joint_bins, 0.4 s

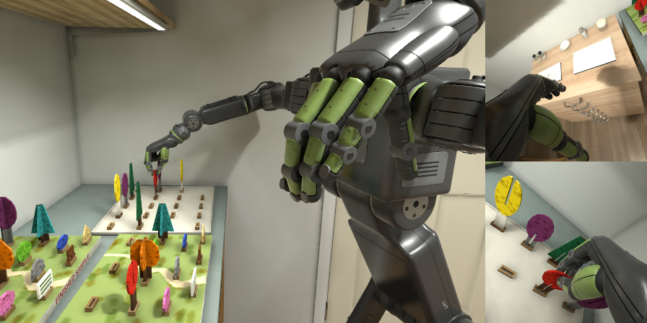R joints 98 102 -115 91 78 -29 13, 392 -626 946, 13 -3 -99, 95 -29 13, 0, tips 15 41 124, 24 53 125, 6 53 125, -10 40 61, -21 40 55. L joints 102 88 -63 126 -89 92 -143, 358 358 1204, 0 0 -100, -100 0 0, 96, tips 15 12 123, 21 -106 124, 4 -106 125, -13 -107 122, -28 -104 102. Torso joints 471. Base. Camera 553 587 1282, -36 -90 -24, -93 37 2

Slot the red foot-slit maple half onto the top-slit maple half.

138 134 167 153 149 80 95 1 128 128 128 128 128 128 128 128 128 128 128 125 127 128 126 128 128 128 128 128 128 128 255 128 128 128 128 128 128 128 128 128 128 128 128 128 128 128 128 128 128 128
